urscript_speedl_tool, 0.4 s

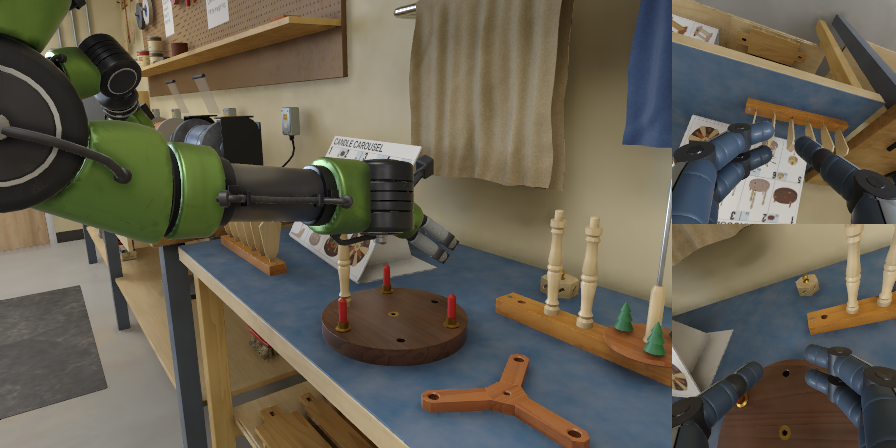R 133 206 708, 58 55 61, 56 27 -78, 34, tips 0 -26 145, 12 25 147, -12 25 147. L -329 129 941, 33 87 37, -71 -3 70, 17, tips 0 18 146, 12 -17 146, -12 -17 146. Base. Camera 361, -1 24 97, 100 3 0

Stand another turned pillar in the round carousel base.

speedl(in_tool([0.117, 0.067, 0.061, -0.34, -0.49, 0.42]), a=5) # right
rq_move(185) # right
set_thumb([0.000, 0.000, 0.000]) # right
set_index([0.000, 0.000, 0.000]) # right
set_middle([0.000, 0.000, 0.000]) # right
speedl(in_tool([-0.001, 0.000, 0.001, 0.00, 0.00, 0.00]), a=5) # left
rq_move(219) # left
set_thumb([0.000, 0.000, 0.000]) # left
set_index([0.000, 0.000, 0.000]) # left
set_middle([0.000, 0.000, 0.000]) # left
set_base([0.000, 0.000, 0.000])
